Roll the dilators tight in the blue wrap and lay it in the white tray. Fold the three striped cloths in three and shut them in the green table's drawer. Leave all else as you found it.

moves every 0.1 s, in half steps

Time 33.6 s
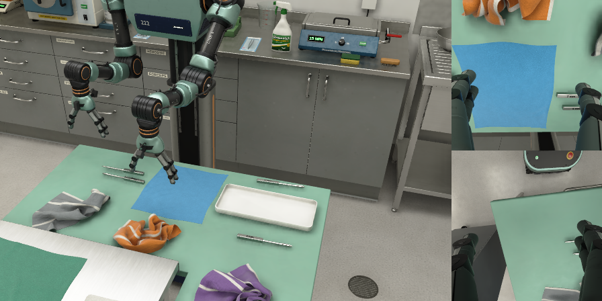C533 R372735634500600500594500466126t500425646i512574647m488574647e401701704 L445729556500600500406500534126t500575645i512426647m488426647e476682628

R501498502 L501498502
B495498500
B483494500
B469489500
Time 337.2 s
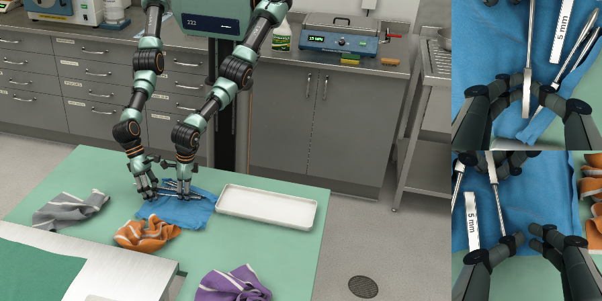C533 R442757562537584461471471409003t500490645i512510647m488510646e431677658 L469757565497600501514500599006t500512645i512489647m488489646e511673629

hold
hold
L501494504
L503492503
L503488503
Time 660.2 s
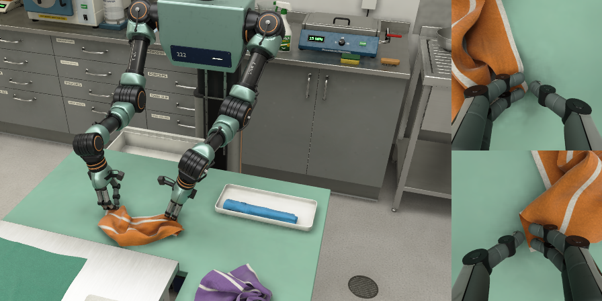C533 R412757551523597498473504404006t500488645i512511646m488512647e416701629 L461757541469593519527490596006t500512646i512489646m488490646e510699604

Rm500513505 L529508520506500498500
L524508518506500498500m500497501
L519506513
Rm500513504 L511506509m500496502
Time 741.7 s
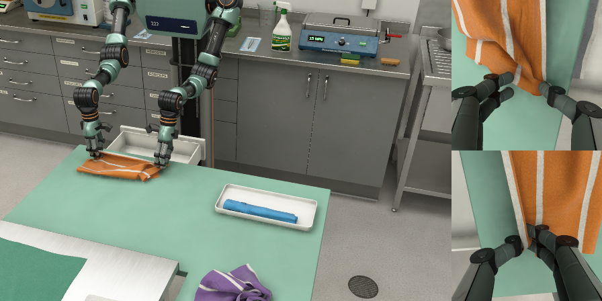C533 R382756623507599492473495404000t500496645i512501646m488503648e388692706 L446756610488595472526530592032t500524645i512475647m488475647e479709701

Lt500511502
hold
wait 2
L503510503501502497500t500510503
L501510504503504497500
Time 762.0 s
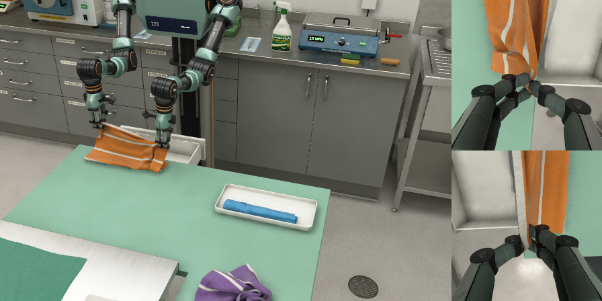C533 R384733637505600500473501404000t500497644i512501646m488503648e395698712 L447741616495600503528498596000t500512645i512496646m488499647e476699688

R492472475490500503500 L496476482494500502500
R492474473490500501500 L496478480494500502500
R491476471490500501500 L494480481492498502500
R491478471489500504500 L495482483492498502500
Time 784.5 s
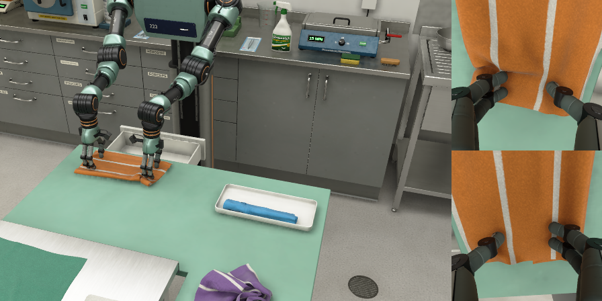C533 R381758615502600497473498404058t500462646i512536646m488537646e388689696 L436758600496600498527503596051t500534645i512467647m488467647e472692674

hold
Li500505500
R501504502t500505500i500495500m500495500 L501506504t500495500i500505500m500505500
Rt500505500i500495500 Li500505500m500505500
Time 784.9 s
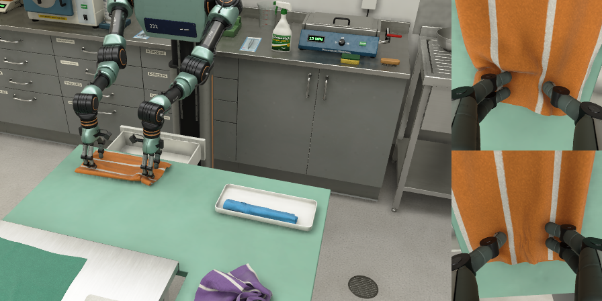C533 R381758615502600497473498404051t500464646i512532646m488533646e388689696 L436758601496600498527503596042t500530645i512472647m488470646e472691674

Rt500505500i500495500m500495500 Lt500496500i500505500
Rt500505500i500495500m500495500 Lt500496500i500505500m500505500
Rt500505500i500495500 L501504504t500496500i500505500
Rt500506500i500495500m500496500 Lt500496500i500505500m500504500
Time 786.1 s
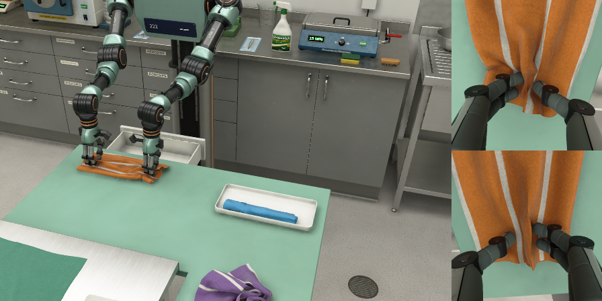C533 R381758615502600496473497404023t500477645i512515647m488519646e388689696 L436758600496600498527503596013t500516646i512489647m488483647e472691674

Rt500504501i500495500m500497501 L501506504t500494499i500506499m500505500
Rt500504500i500495500m500497501 Lt500494499i500506499m500505500
Rt500504500i500495500m500496501 Lt500494500i500506500
Rt500505500i500495500m500495500 Li500505500m500504500
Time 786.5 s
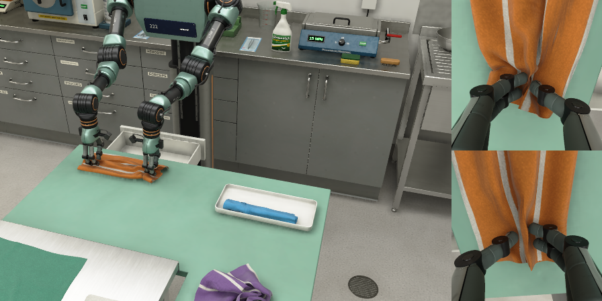C533 R381758615502600496473497404014t500481645i512510647m488515646e388689696 L436758600496600498527503596004t500511646i512494647m488487646e472691674

Rt500505500i500495500m500495500 Lt500500499i500506499m500504500
Rt500505500i500495500m500495500 Lt500500499i500502499m500505500
Rt500505500i500495500m500496500 L501504504i500502499m500505500
Rt500505500i500494500m500496500 Lm500505500
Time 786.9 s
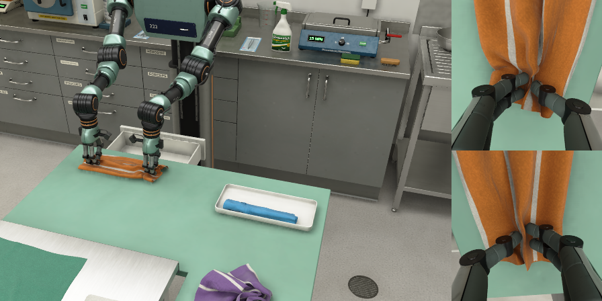C533 R381758615502600496473497404005t500485646i512506647m488510646e388689696 L436758600496600498527503596003t500513646i512495647m488491647e472691674

Rt500506500i500494500m500496501 L502506506m500505500
Rt500506499m500496500 Lm500505500
Rt500502499i500499499m500495500 Lm500502500
Rm500494500 Lt500488495i500509496m500506497
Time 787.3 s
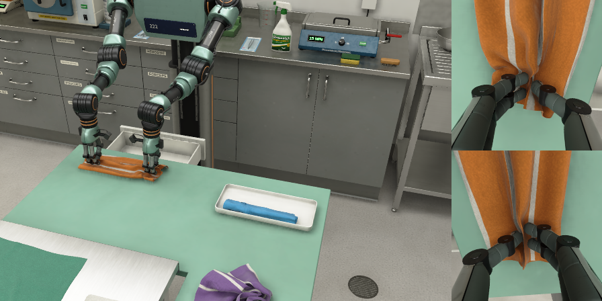C533 R381757615502600496473497404002t500486647i512504648m488508647e388689696 L436757600496600498527503596003t500514646i512495647m488494647e472691674

Rm500494500 Lt500479490i500516492m500513493
Ri500498499m500499499 Lt500472484i500522488m500519490
Rt500512495i500490496m500493496 L501504504
R501506508t500522490i500483492m500486492 Lm500518491
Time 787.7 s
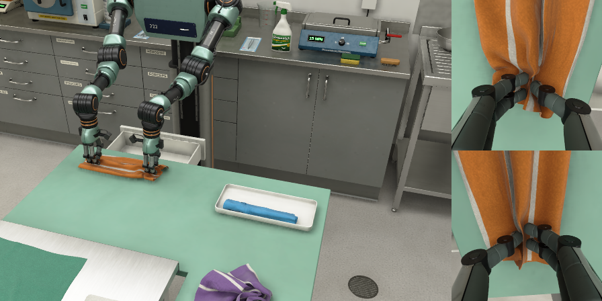C533 R381758615502600496473497404001t500486646i512504647m488505647e388689696 L436758601496600498527503596000t500512646i512495647m488495645e472691674

R500504506t500528485i500478488m500480489
L501506504
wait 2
R501506504 L501504504
hold
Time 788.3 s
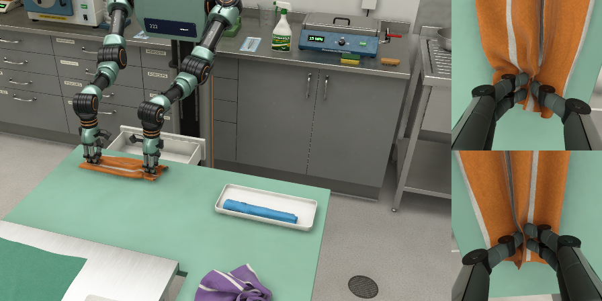C533 R381758615502600496473497404000t500487646i512504647m488505646e388689696 L436758601496600498527503596000t500512646i512495647m488495645e472691674

hold
R500504506 L501506504
hold
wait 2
R501506504
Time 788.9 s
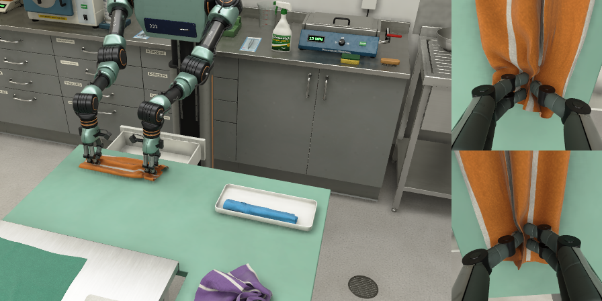C533 R381758615502600496473497404000t500488646i512504647m488505646e388689696 L436758601496600498527503596000t500512646i512495647m488495645e472691674

hold
hold
R499504504
hold
hold
L501504504
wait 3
R502502506 L501502504
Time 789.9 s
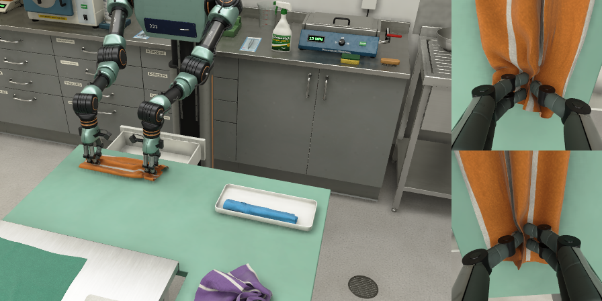C533 R381758615502600496473497404000t500487646i512504647m488505646e388689696 L436758601496600498527503596000t500512646i512495647m488495645e472691674

R502498506 L501498504
R499488504 L503488503
R499478504 L503478503
R501468504 L501466504
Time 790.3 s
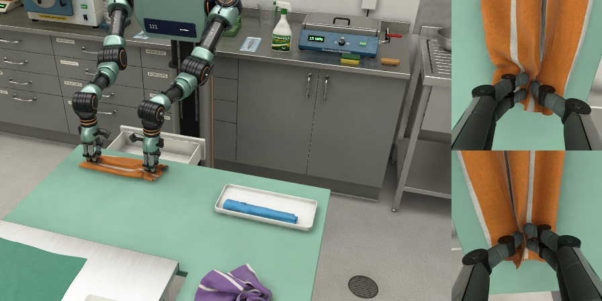C533 R381756615502600497473497404000t500488646i512504647m488505646e388690697 L437756600496600499527502596000t500512646i512495647m488495645e472692674

R501460504499500498500 L501460502499500498500
R502456506501500497500 L501458502
R500458506 L501458502502500499500
R501460504502500499500 L501458504
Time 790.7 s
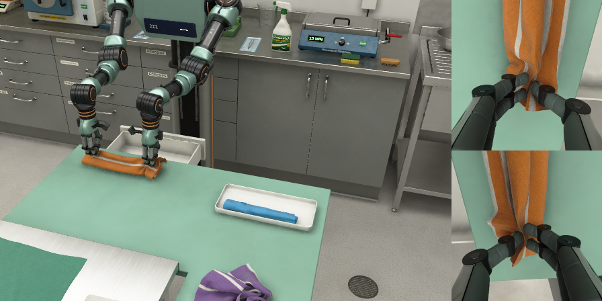C533 R381749616503600497473498404000t500488646i512504647m488505646e389690697 L437749601496600499527502596000t500512646i512495647m488495645e471692674

R502458506 L503456503502500499500
R502458508503500501500 L502458506
R501460510 L501460504502500499500
R501464508502500499500 L501466504
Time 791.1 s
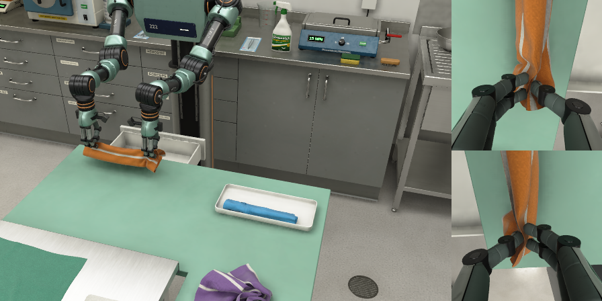C533 R381740616503600498473499404000t500488646i512504647m488505646e390689696 L437740601497600500527501596000t500512646i512495647m488495645e471690674

R502472508 L501472504
R502482506 L501482504
R501488504 L501486504
hold
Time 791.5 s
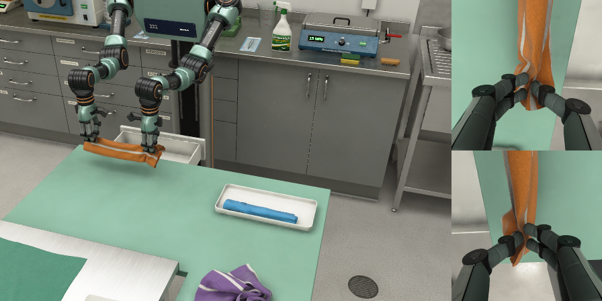C533 R381735617504600499473500404000t500488646i512504647m488505646e390689696 L437735601497600501527500596000t500512646i512495647m488495645e470690673

hold
hold
hold
hold
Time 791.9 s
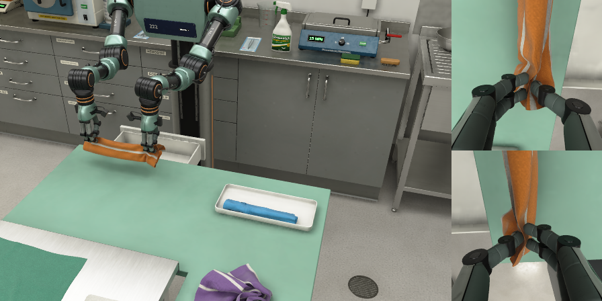C533 R381735617504600499473500404000t500488646i512504647m488505646e390689696 L437735601497600501527500596000t500512646i512495647m488495645e470690673

R501496504
hold
hold
hold
hold
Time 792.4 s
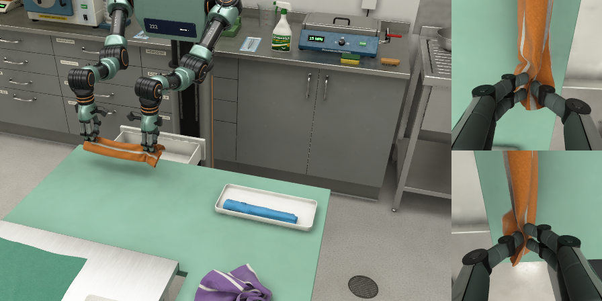C533 R381735617504600499473500404000t500488646i512504647m488505646e390689696 L437735601497600501527500596000t500512646i512495647m488495645e470690673

B494500500
B482500500
B465501501
B453501501
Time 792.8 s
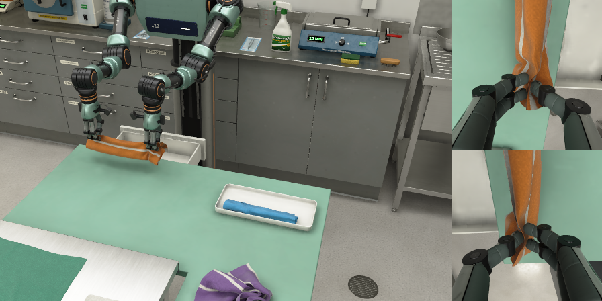C533 R384736625504600500473501404000t500488646i512504647m488505646e392690703 L440736609497600501527500596000t500512646i512495647m488495645e472690680

B446501501
B446501500
R497502499 B453501500
B467501500
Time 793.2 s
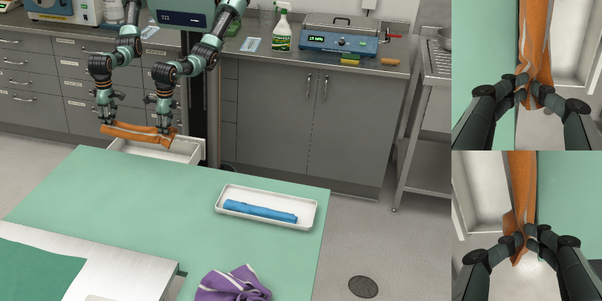C533 R391734646503600499473500404000t500488646i512504647m488505646e399689724 L446734630497600500527501596000t500512646i512495647m488495645e479690701

B484500501
hold
hold
hold
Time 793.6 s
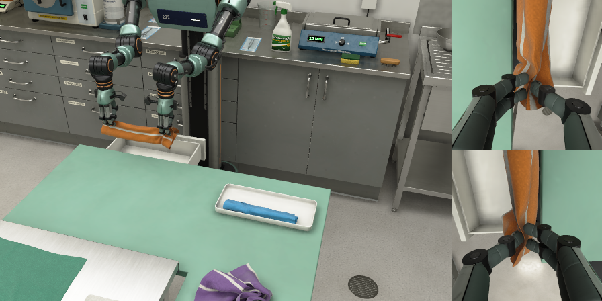C533 R391735648504600499473500404000t500488646i512504647m488505646e399688727 L447735632497600501527500596000t500512646i512495647m488495645e480689704

hold
hold
hold
hold
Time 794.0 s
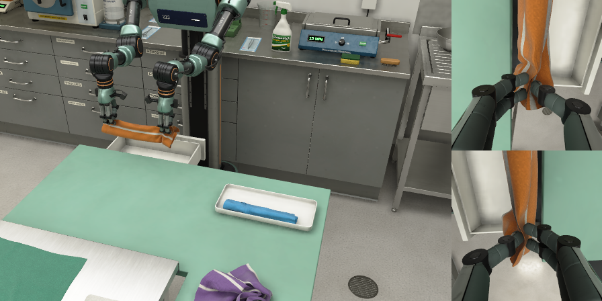C533 R392735649503600499473500404000t500488646i512504647m488505646e400689727 L447735633497600500527501596000t500512646i512495647m488495645e480690705

hold
hold
hold
hold
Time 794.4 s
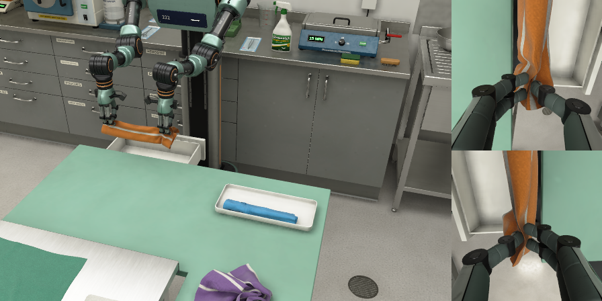C533 R391735648504600499473500404000t500488646i512504647m488505646e400689727 L447735632497600501527500596000t500512646i512495647m488495645e480690705

R502498508 L502498508
R504502511502500499500 L504502511
R505508517 L503508516502500499500
R505512523504500499500 L505512522506500498500
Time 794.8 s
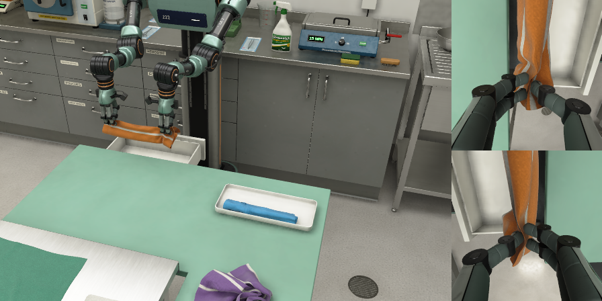C533 R392736650504600500473501404000t500488646i512504647m488505646e400690728 L448736634497600501527500596000t500512646i512495647m488495645e480691706

R507518529506500498500 L507518529506500498500
R509524535506500498500 L512524536506500498500
R511528541508500498500 L513528540508502498500
R511532543508500499500 L513530540510502497500
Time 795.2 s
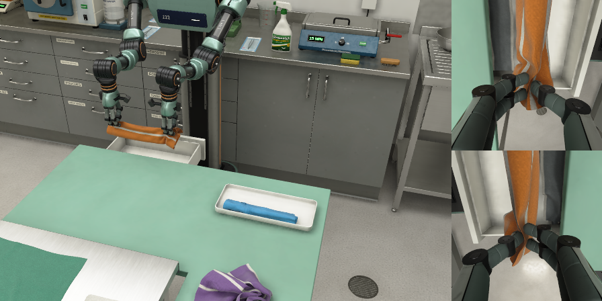C533 R394742658506600505473507404000t500488646i512504647m488505646e402695733 L450742642499600507527494596000t500512646i512496647m488495645e481696710

R511534541508500499500 L511534541510500497500
R510536539508500498500 L510536539508500499500
R510534537510500497500 L510536537508500499500
R510538539510500497500 L512538536510500497500
